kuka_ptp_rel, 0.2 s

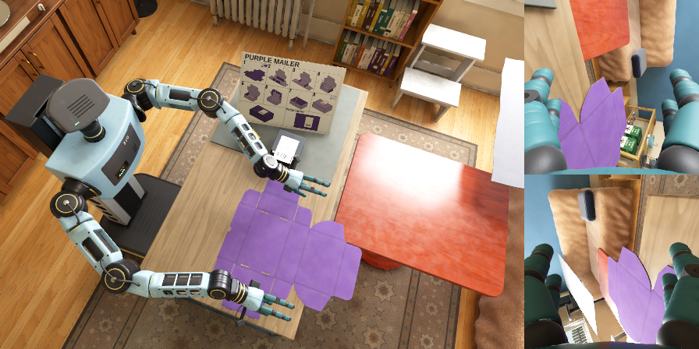R joints 74 34 -63 58 -138 40 31, 798 -295 904, 88 0 -47, -47 0 -88, 112, tips 19 -66 131, 19 66 131, -19 66 131, -19 -66 131. L joints 97 15 -110 53 -134 42 62, 799 151 907, 88 9 -46, 47 -17 86, 112, tips 19 66 131, 19 -66 131, -19 -66 131, -19 66 131. Torso joints 542. Base. Camera 721 -404 2094, -10 42 -90, 94 33 5

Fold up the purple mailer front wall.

R: PTP_REL {A1 -1.04, A2 -0.31, A3 -0.18, A4 -0.72, A5 -0.69, A6 -1.36, A7 0.44}
R: GRIP(100.2)
R: SET_thumb({thumb_x 0.0, thumb_y 9.8, thumb_z -0.1})
R: SET_index({index_x 0.0, index_y -9.8, index_z -0.1})
R: SET_middle({middle_x 0.0, middle_y -9.8, middle_z -0.1})
R: SET_ring({ring_x 0.0, ring_y 9.7, ring_z -0.1})
L: PTP_REL {A1 -1.28, A2 -0.49, A3 -0.34, A4 -0.68, A5 -1.40, A6 -0.66, A7 1.38}
L: GRIP(100.4)
L: SET_thumb({thumb_x 0.0, thumb_y -10.0, thumb_z 0.0})
L: SET_index({index_x 0.0, index_y 10.0, index_z 0.0})
L: SET_middle({middle_x 0.0, middle_y 10.1, middle_z 0.0})
L: SET_ring({ring_x 0.0, ring_y -10.1, ring_z 0.0})
